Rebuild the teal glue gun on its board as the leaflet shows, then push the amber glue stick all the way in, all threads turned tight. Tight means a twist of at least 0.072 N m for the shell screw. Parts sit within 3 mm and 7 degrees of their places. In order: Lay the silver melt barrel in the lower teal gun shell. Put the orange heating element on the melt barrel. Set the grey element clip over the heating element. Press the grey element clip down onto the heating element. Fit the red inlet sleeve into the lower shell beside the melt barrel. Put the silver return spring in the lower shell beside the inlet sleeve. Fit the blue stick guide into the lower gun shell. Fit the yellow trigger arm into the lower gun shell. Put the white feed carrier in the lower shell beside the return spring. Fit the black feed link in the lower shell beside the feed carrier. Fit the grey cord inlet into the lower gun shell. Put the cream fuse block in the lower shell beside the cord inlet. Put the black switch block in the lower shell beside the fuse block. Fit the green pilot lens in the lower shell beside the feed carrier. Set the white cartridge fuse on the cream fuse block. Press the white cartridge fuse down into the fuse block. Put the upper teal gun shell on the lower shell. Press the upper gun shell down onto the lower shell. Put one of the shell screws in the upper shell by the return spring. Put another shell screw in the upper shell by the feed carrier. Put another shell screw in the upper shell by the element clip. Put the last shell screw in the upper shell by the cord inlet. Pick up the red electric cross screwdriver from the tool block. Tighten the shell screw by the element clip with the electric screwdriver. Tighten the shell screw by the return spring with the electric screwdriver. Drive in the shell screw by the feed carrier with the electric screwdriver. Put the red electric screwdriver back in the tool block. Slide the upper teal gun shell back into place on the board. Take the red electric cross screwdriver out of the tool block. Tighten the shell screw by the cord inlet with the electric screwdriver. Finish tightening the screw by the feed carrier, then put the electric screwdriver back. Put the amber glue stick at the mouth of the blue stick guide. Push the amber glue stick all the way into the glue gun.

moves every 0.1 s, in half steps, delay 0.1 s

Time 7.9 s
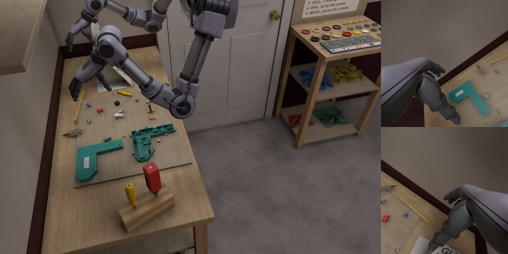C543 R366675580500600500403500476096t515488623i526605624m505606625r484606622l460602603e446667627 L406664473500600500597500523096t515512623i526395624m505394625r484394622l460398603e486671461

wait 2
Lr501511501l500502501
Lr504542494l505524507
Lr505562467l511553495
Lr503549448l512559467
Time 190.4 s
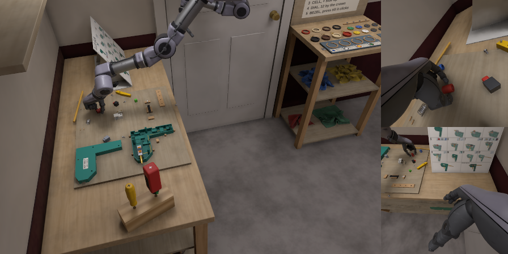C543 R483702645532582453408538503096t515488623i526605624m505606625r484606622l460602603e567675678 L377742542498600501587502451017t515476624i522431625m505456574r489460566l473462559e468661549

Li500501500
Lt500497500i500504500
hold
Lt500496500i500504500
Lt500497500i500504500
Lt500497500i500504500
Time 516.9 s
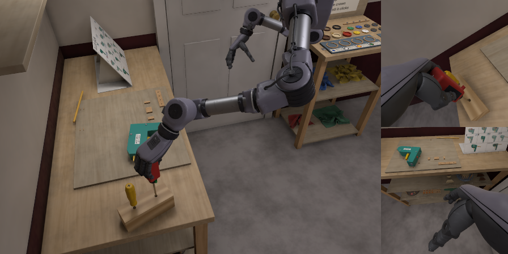C543 R556702576526582449409538516096t515488623i526605624m505606625r484606622l460602603e644675598 L464690404498600496587504549034t524475623i523424625m505428625r488434622l468434609e567623416

L500508500
L500506500
hold
L498500499
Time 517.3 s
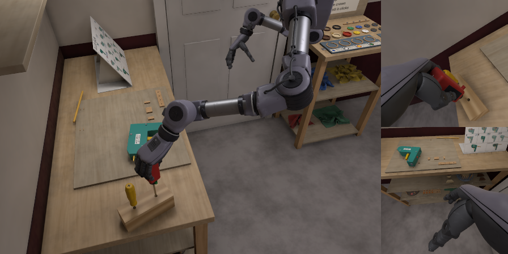C543 R556702577526582449409538516096t515488623i526605624m505606625r484606622l460602603e644675598 L464692404498600496587503549034t524475623i523424625m505428625r488434622l468434609e567627417

hold
hold
L498514499
L498532499
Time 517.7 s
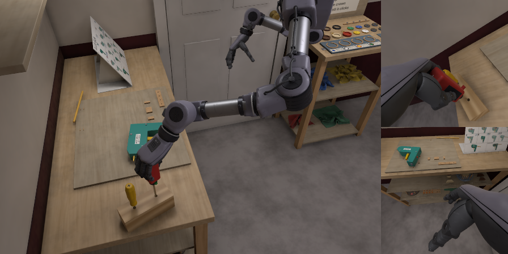C543 R556702577526582449409538516096t515488623i526605624m505606625r484606622l460602603e644675598 L464693404498600496587504549034t524475623i523424625m505428625r488434622l468434609e567628418

L503548500
L502546501
L498540499
L498538499
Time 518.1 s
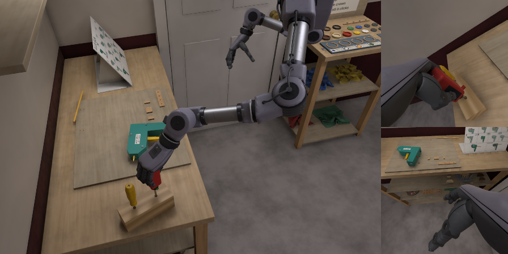C543 R556702577526582449409538516096t515488623i526605624m505606625r484606622l460602603e644675598 L464701404498600497587503549034t524475623i523424625m505428625r488434622l468434609e567640423

L500524500
hold
hold
hold
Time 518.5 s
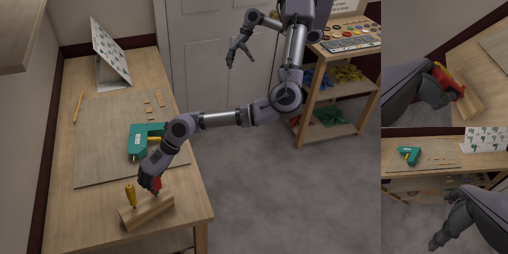C543 R556702576526582449409538516096t515488623i526605624m505606625r484606622l460602603e644675598 L463706404498600496587503549034t524475623i523424625m505428625r488434622l468434609e567645427

L498500499t501455478i497530491m500515495
Lt500483496i499511499m500505499
L500500500t500501500i500499500m500499500
Lr500499500l500499500
Li500499500r500498500l500498500
Lt500499500i500499500m500499500r500498500
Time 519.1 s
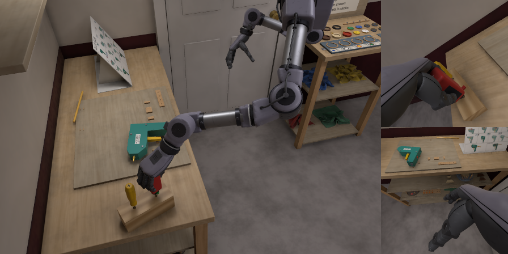C543 R556702576526582449409538516096t515488623i526605624m505606625r484606622l460602603e644675598 L463706404498600496587503549039t525478624i523422626m505426626r487433622l468433609e567645427

Lt500501500i500497500m500497500r500496500l499496500
Lt497506500i501494500m500494500r499492500l498492500
Lt493513500i501490500m500492500r499488500l498488500
Lt493513500i501490499m500490499r499487500l498490500
Lt495510500i501492499m500491499r499489500l498490500
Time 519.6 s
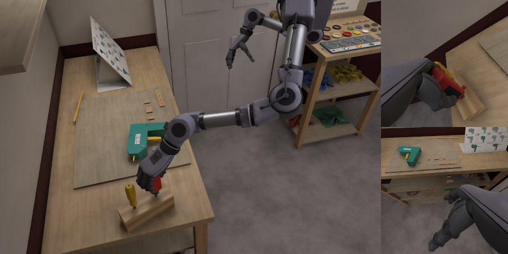C543 R556702576526582449409538516096t515488623i526605624m505606625r484606622l460602603e644675598 L463706404498600496587504549051t521484624i524415626m505420626r487424622l466424610e567645427

Lt497505501i500496500m500495500
Lt498502500i500500501m500499500l499496500
Li500502500m500501500
Li500503500
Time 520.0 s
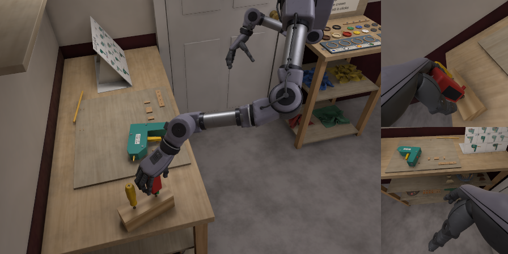C543 R556702576526582449409538516096t515488623i526605624m505606625r484606622l460602603e644675598 L463706404498600496587504549069t516494624i525408626m505412625r486414622l464413610e567645427

Li500502500m500501500
Li500502500
Li500503500
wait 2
L500498500
L500486500
L500470500
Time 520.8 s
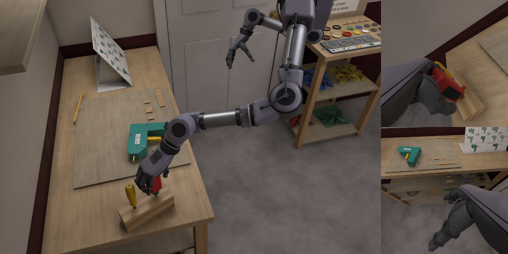C543 R556702576526582449409538516096t515488623i526605624m505606625r484606622l460602603e644675598 L463706404498600496587504549065t515494624i524413625m505413625r486414622l464413610e567645427

L501450498
L501438498
L500436497
L500442497
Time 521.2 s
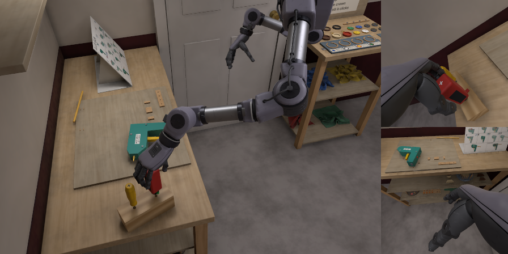C543 R556702576526582449409538516096t515488623i526605624m505606625r484606622l460602603e644675598 L464697404498600496587504549065t515494624i524413625m505413625r486414622l464413610e568635420

L500450500
L499472504e473390479
L498492506
hold
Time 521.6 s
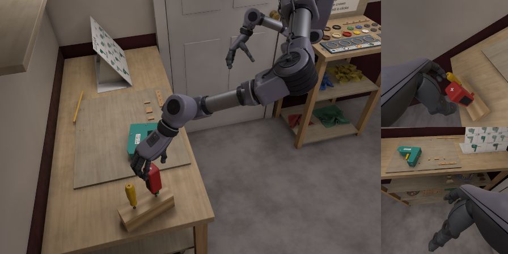C543 R556702576526582449409538516096t515488623i526605624m505606625r484606622l460602603e644675598 L463687404498600495587504549065t515494624i524413625m505413625r486414622l464413610e564610413

hold
hold
hold
L494500519500504500500t500503500i500497500m500497500r500496500l499497499
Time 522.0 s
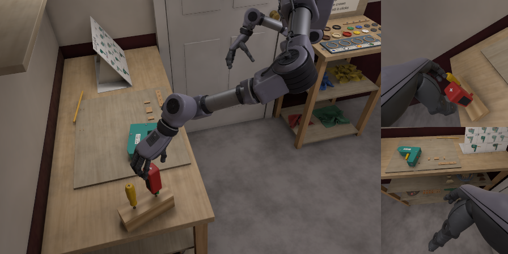C543 R556702576526582449409538516096t515488623i526605624m505606625r484606622l460602603e644675598 L463687404498600496587504549065t515494624i524413625m505413625r486414622l464413610e563610413

Re500500500 L486500541500506500500t500506500i501493500m500494500r499493500l499494498e519614524
L480500554501506498500t500509500i501491500m500491500r499490500l498492497
L480504570501510498500t500511500i501490500m500490500r499490499l498492497
L474504576498512499500t500510500i501491500m500490500r499490499l498493497
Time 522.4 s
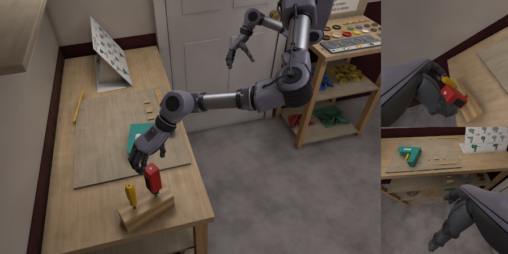C543 R556702577526582449409538516096t515488623i526605624m505606625r484606622l460602603e644675598 L461687411498600497589503546078t515499624i525406626m505407625r485406622l462407608e566627417

L468506592500512500500
L465508605503514500500r500497500
L465508599501514498500
L465512599500514500500
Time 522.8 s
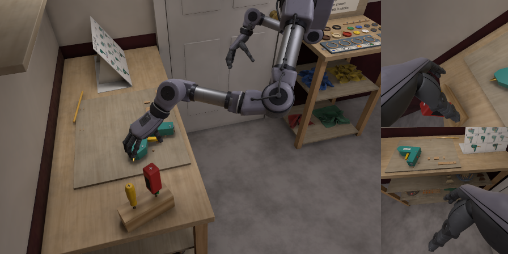C543 R556702577526582449409538516096t515488623i526605624m505606625r484606622l460602603e644675598 L455688430499600497592502538096t515509624i526397625m505397625r484397621l461400605e560649432

L466518600500514500500
L468522599501514498500
L466526597501514498500
L469532594500512500500
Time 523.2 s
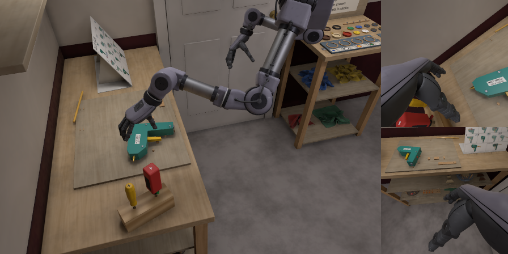C543 R556702576526582449409538516096t515488623i526605624m505606625r484606622l460602603e644675598 L447691451499600498596501528096t515509624i526397625m505397625r484397621l461400604e550664454

L470538596500512500500
L471546589501514498500
L472554581503514500500
L476562574502514501500
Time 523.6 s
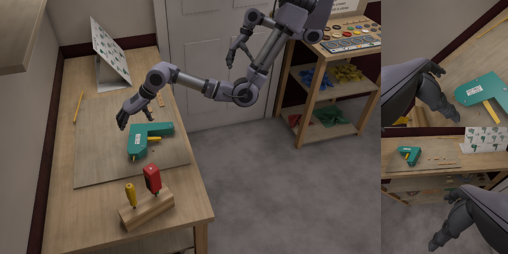C543 R556702577526582449409538516096t515488623i526605624m505606625r484606622l460602603e644675598 L440699472500600499598500518096t515509624i526397625m505397625r484397621l461400604e544670475

L481574568500514500500
L483584557500514500500
L487582542502512501500
L494550522502506501500
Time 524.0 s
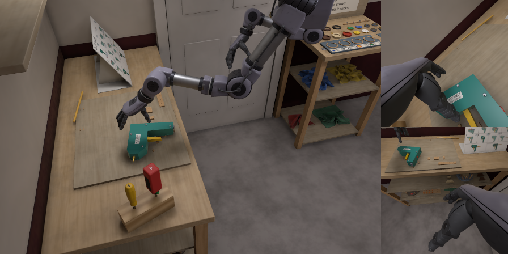C543 R556702577526582449409538516096t515488623i526605624m505606625r484606622l460602603e644675598 L436715487500600499600500508096t515509624i526397625m505397625r484397622l461400604e541671488

hold
hold
hold
hold
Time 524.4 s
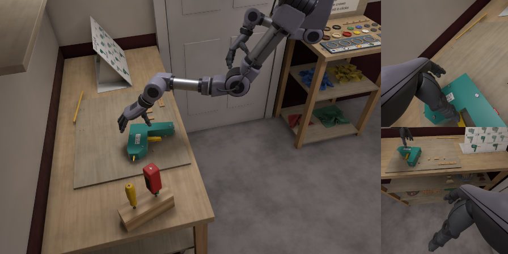C543 R556702576526582449409538516096t515488623i526605624m505606625r484606622l460602603e644675598 L435722489500600500600500505096t515509624i526397625m505397625r484397622l461400604e540671491

L501504498
L503526500
L504550501501502498500
L503552503
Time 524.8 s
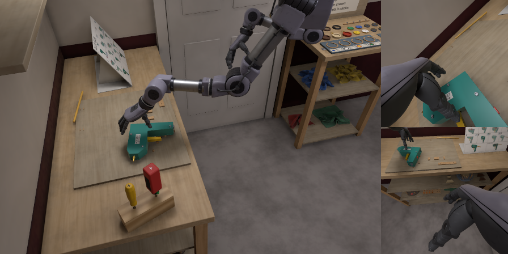C543 R556702576526582449409538516096t515488623i526605624m505606625r484606622l460602603e644675598 L435725489500600500600500505096t515509624i526397625m505397625r484397622l461400604e540671491

L500542500500500500500
L500530500
L500522500
L500512500
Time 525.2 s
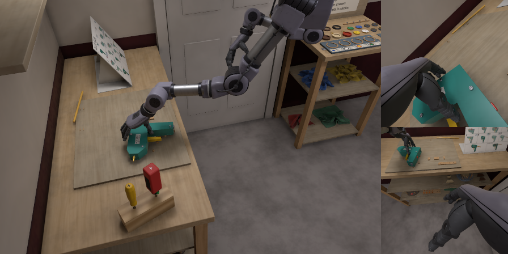C543 R556702576526582449409538516096t515488623i526605624m505606625r484606622l460602603e644675598 L436734489500600500600500504096t515509624i526397625m505397625r484397622l461400604e539670492

hold
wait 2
Lt500495500i500502500m500503500r500504500l501503501
Lt500494500i500503500m500505500r501506500l501504502
Lt500495500i500504500m500505500l500501501
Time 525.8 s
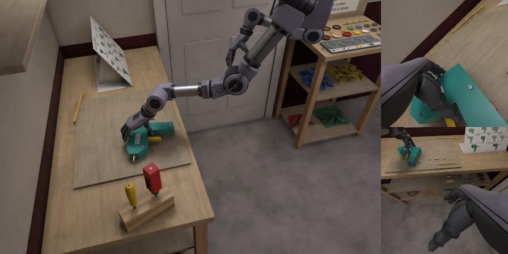C543 R556702576526582449409538516096t515488623i526605624m505606625r484606622l460602603e644675598 L436735489500600500600500504095t515508624i526398626m505398625r484398622l461401605e539670492

Lt500495500i500504500m500505500r501506500
Lt500494500i500504500m500505500r501506500l501502501
Lt500494500i500504500m500505500r501505500l501505502
Lt500494500i500504500m500505500r500501500
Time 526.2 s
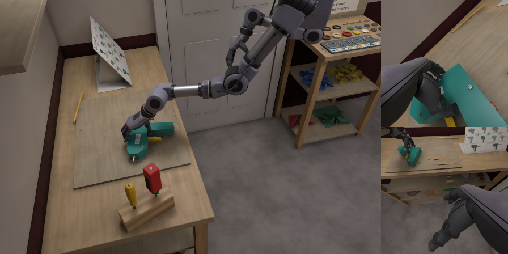C543 R556702576526582449409538516096t515488623i526605624m505606625r484606622l460602603e644675598 L436735489500600500600500504081t515500624i525404626m505404625r485405621l462404606e539670492

Lt500498500i500499500m500501500r500501500l501503501
Lt500486501i500505501m500503500r500502500l501503501
Lt501474499i499512501m500506500r500504501
Lt501465497i499517501m500510500r500506501
hold
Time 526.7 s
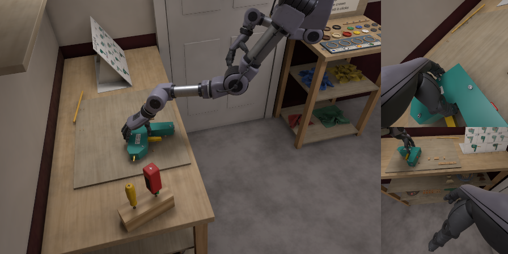C543 R556702576526582449409538516096t515488623i526605624m505606625r484606622l460602603e644675598 L436735489500600500600500504076t515497624i525406626m505406625r485406622l463410609e539670492

Lt502466496i499517500m500510499r500505500
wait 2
Lr500506500
hold
L499496502
L499492502
L500490497500496500500
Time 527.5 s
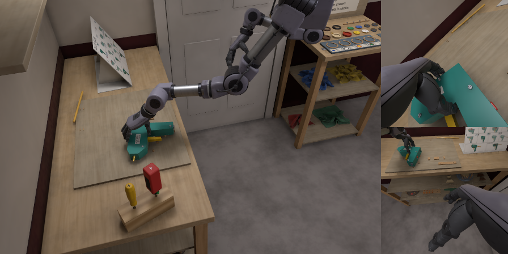C543 R556702576526582449409538516096t515488623i526605624m505606625r484606622l460602603e644675598 L436735490500600500600500504075t515496625i525406626m505406625r485406621l463411609e539670492

L501494493500490500500
L504496490500484500500
L505498491500482500500
L505496491500482500500
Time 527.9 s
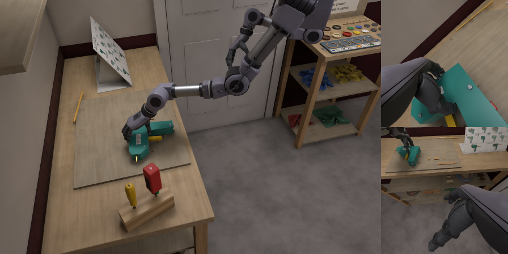C543 R556702576526582449409538516096t515488623i526605624m505606625r484606622l460602603e644675598 L436734488500600500599500513075t515496625i525406626m505406625r485406621l463411609e540670492

L505496491500482500500
L504498493498486499500
hold
hold
